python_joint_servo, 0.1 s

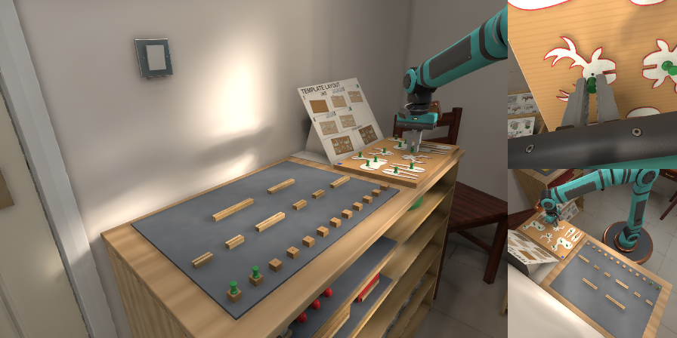R joints 31 10 100 0 71 39, 645 -347 53, 0 0 -100, 94 35 0, 11. Base. Camera 47 574 377, 83 -43 -35, -48 -88 -6
arm.servo_j([0.535, 0.169, 1.738, -0.002, 1.235, 0.682])
arm.gripper.move(0.011)
base.move(0.000, 0.000, 0.000)

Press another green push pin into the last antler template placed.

arm.servo_j([0.533, 0.169, 1.737, -0.002, 1.236, 0.684])
arm.gripper.move(0.000)
